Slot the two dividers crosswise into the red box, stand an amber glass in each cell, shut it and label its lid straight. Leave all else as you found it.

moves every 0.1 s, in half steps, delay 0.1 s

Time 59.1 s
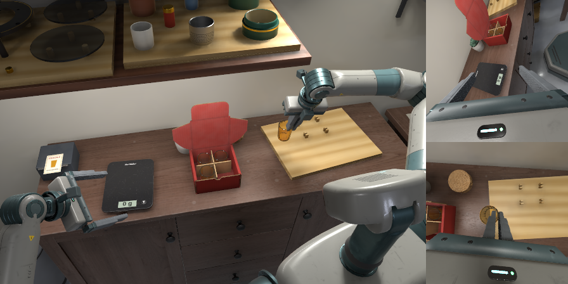C546 R562707464490594532599507512008e650651451 L428699390545566561550538422128e408690272

R379504433e366478523
R379504433499496502500e364478516
R379504431500496500500e361480509
R379504431500496500500e361484503
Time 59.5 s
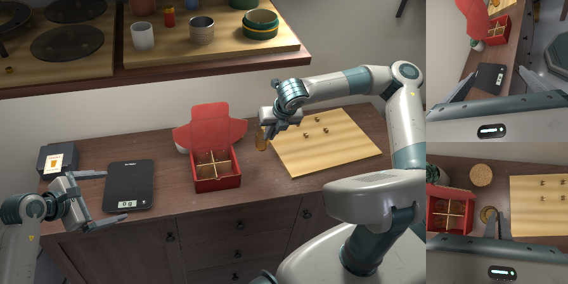C546 R540708453489594532599507514008e627647454 L428699390545566561550538422128e408690272

R381506432499496502500e363490495
R387504435499496502500e369492489
R403504446499496502500e388494485
R426502458e415498486
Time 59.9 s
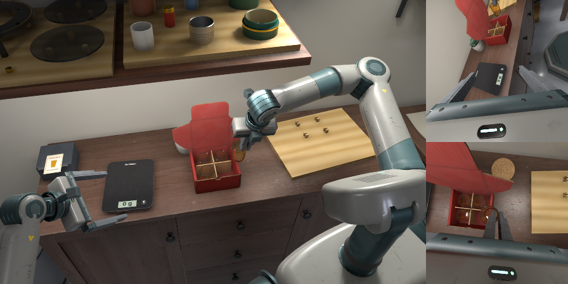C546 R520709442489594531598506517008e604644453 L428699390545566561550538422128e408690272

R457500474
hold
hold
R501498498
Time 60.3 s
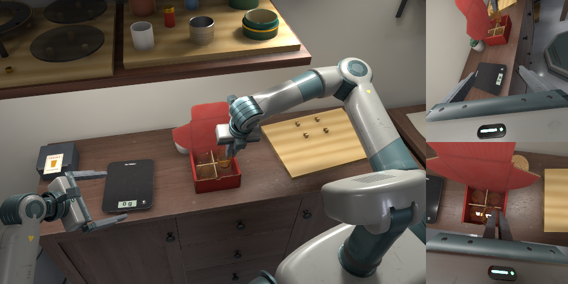C546 R512709438488594531598506517008e598644452 L428699390545566561550538422128e408690272

hold
hold
R503518497
R503542497
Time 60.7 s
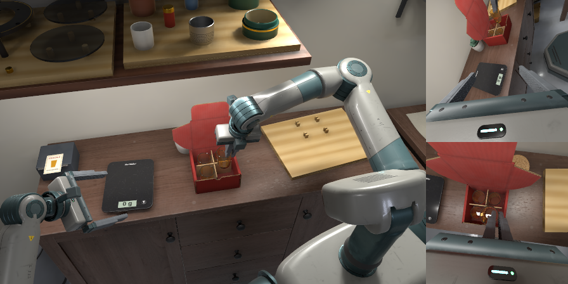C546 R512709438488594531598507517008e598645452 L428699390545566561550538422128e408690272

R503570497
R502582499
R502578499
R502564499
